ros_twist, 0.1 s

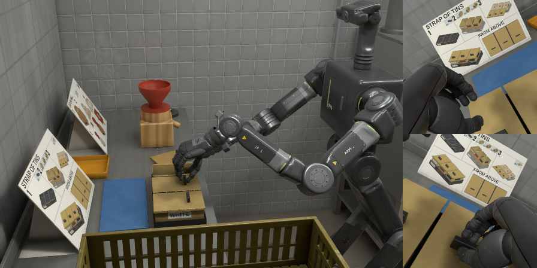R 643 39 112, 36 22 -91, 93 -2 36, 12, tips 16 32 125, 21 59 125, 4 58 125, -12 55 121, -27 58 110. L 646 161 224, 19 -19 -96, -98 -2 -19, 22, tips 15 -28 125, 21 -65 125, 4 -65 125, -13 -66 121, -27 -68 109. Base. Camera 760 1405 900, -12 -91 -41, -99 13 1

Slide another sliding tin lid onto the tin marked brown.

right_twist: {linear: {x: 0.003, y: 0.002, z: 0.000}, angular: {x: 0.00, y: 0.00, z: 0.00}}
right_gripper: {position: 0.021}
right_thumb: {thumb_x: 0.001, thumb_y: -0.019, thumb_z: 0.004}
right_index: {index_x: -0.001, index_y: 0.016, index_z: 0.000}
right_middle: {middle_x: 0.000, middle_y: 0.019, middle_z: 0.002}
right_ring: {ring_x: 0.000, ring_y: 0.040, ring_z: 0.000}
right_little: {little_x: 0.000, little_y: 0.037, little_z: 0.000}
left_twist: {linear: {x: 0.000, y: 0.000, z: 0.000}, angular: {x: 0.00, y: 0.00, z: 0.00}}
left_gripper: {position: 0.022}
left_thumb: {thumb_x: 0.000, thumb_y: 0.000, thumb_z: 0.000}
left_index: {index_x: 0.000, index_y: 0.000, index_z: 0.000}
left_middle: {middle_x: 0.000, middle_y: 0.000, middle_z: 0.000}
left_ring: {ring_x: 0.000, ring_y: 0.000, ring_z: 0.000}
left_little: {little_x: 0.000, little_y: 0.000, little_z: 0.000}
cmd_vel: {linear: {x: 0.000, y: 0.000}, angular: {z: 0.00}}
